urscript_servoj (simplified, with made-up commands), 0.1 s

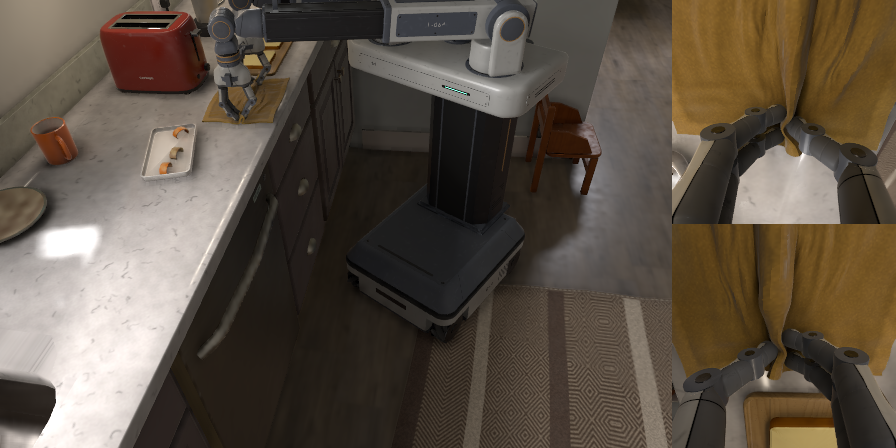R joints 33 97 10 0 -97 20, 402 -412 933, 1 0 -100, 60 -80 1, 4, tips 0 -14 144, 12 6 146, -12 7 146. L joints -42 94 266 1 -93 -11, 551 -303 934, 1 -2 -100, -60 80 -2, 0, tips 0 11 145, 12 -6 147, -12 -6 147. Torso joints 613. Camera 1281 789 1682, -51 -53 -68, -67 74 -7
right: servoj([0.5814, 1.6944, 0.010, -0.0034, -1.6874, 0.3492])
right: rq_move(248)
right: set_thumb([0.000, -0.014, 0.144])
right: set_index([0.012, 0.006, 0.146])
right: set_middle([-0.012, 0.007, 0.146])
left: servoj([-0.7406, 1.6474, 0.266, 0.0114, -1.6273, -0.1843])
left: rq_move(255)
left: set_thumb([0.000, 0.011, 0.145])
left: set_index([0.012, -0.006, 0.147])
left: set_middle([-0.012, -0.006, 0.147])
set_torso([0.613])

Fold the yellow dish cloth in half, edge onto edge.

right: servoj([0.5818, 1.6843, 0.010, -0.0020, -1.6812, 0.3484])
right: rq_move(255)
right: set_thumb([0.000, 0.000, 0.138])
right: set_index([0.012, -0.007, 0.141])
right: set_middle([-0.012, -0.003, 0.141])
left: servoj([-0.7400, 1.6408, 0.266, 0.0117, -1.6240, -0.1842])
left: set_thumb([0.000, -0.006, 0.138])
left: set_index([0.012, 0.007, 0.141])
left: set_middle([-0.012, 0.006, 0.141])
